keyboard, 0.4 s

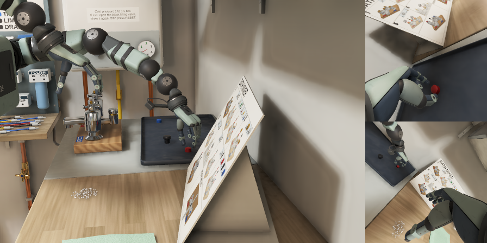R -258 185 1002, 0 100 0, 100 0 0, 81, tips 13 -10 103, 18 89 104, 3 90 105, -11 90 102. L 11 402 1229, 0 100 0, -75 0 66, 16, tips 13 -20 104, 13 -59 105, 5 -36 62, -8 -34 55. Base. Camera 433, -1 26 97, 100 2 0

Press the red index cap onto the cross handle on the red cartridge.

L> f9 s1 x8 thumb 0 -6 0 index 0 7 0
